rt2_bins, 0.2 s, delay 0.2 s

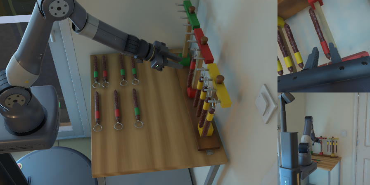R 680 121 242, 89 -3 -45, 9 99 11, 29. Base. Camera 412 -746 1078, 8 65 -75, 99 -11 1

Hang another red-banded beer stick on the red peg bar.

0 110 137 120 146 148 115 187 128 128 128
